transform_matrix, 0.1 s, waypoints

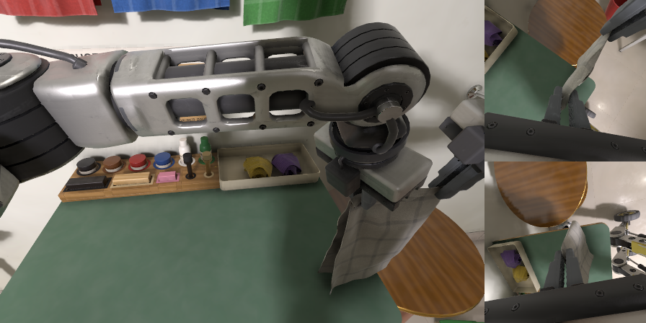R 327 -359 1021, 22 0 -98, -97 4 -22, 6. L 334 -229 1020, 20 -40 -90, -93 -35 -5, 12. Base. Head -10 37. Camera 125 -15 1265, 79 -14 -60, -17 -98 0
right matrix: -0.042 -0.974 0.221 0.327 -0.999 0.042 -0.004 -0.359 -0.005 -0.221 -0.975 1.021; gripper: 0.006
left matrix: 0.296 -0.935 0.198 0.334 -0.848 -0.352 -0.396 -0.229 0.440 -0.051 -0.897 1.020; gripper: 0.012
base: 0.000 0.000 0.000
head: -0.174 0.646

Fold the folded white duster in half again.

right matrix: -0.042 -0.976 0.215 0.324 -0.999 0.041 -0.006 -0.359 -0.003 -0.216 -0.976 1.021
left matrix: 0.295 -0.935 0.195 0.330 -0.849 -0.350 -0.395 -0.229 0.437 -0.049 -0.898 1.021; gripper: 0.011
head: -0.171 0.635
